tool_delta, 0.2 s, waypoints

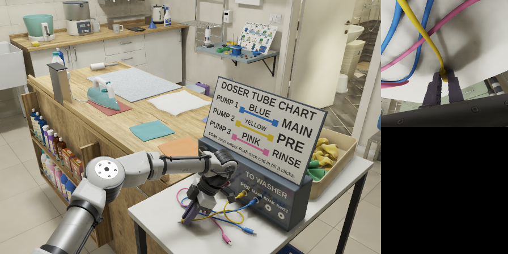R -11 719 776, -50 86 -10, 20 0 -98, 13. Camera 736, 0 45 89, 100 0 0

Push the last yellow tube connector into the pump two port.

R486499476501500502487
